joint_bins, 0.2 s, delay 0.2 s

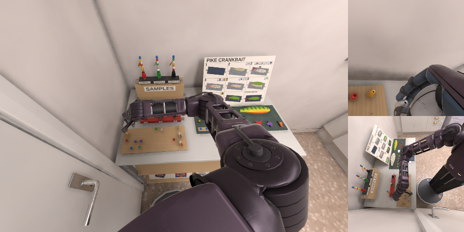R joints 53 35 -74 101 30 -64 54, 524 -61 114, 1 1 -100, 96 26 1, 6, tips 13 29 104, 20 47 105, 5 48 105, -8 34 52, -18 34 47. Torso joints 807. Base. Head -34 54. Camera 112 -43 668, 49 -33 -81, -56 -83 0

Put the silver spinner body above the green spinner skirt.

134 151 137 135 149 133 112 0 128 128 128 128 128 128 128 128 128 128 128 128 128 128 128 128 128 128 128 128 128
